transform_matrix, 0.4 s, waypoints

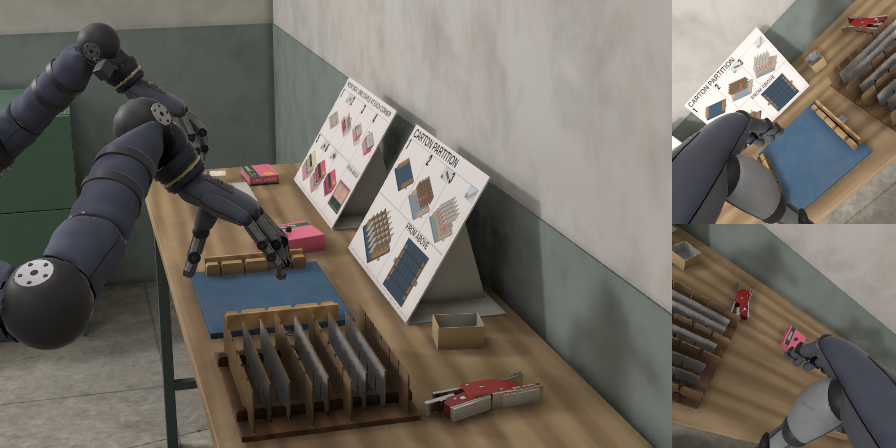R 552 -69 279, 1 0 -100, 100 0 1, 96, tips 15 -12 123, 21 106 124, 4 106 125, -13 107 122, -28 104 102. L 425 455 296, 1 0 -100, -100 0 -1, 96, tips 15 12 123, 21 -106 124, 4 -106 125, -13 -107 122, -28 -104 102. Base. Camera 598 -1453 789, 6 95 -31, 100 -7 -1
right matrix: 0.000 1.000 0.006 0.552 1.000 0.000 0.000 -0.069 0.000 0.006 -1.000 0.279; gripper: 0.096; thumb: 0.015 -0.012 0.123; index: 0.021 0.106 0.124; middle: 0.004 0.106 0.125; ring: -0.013 0.107 0.122; little: -0.028 0.104 0.102
left matrix: 0.000 -1.000 0.007 0.425 -1.000 0.000 0.000 0.455 0.000 -0.007 -1.000 0.296; gripper: 0.096; thumb: 0.015 0.012 0.123; index: 0.021 -0.106 0.124; middle: 0.004 -0.106 0.125; ring: -0.013 -0.107 0.122; little: -0.028 -0.104 0.102
base: 0.000 0.000 0.000

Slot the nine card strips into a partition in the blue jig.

right matrix: 0.000 1.000 0.000 0.558 1.000 0.000 0.000 -0.069 0.000 0.000 -1.000 0.275
left matrix: 0.000 -1.000 0.000 0.431 -1.000 0.000 0.000 0.455 0.000 0.000 -1.000 0.293
base: 0.076 0.000 0.002
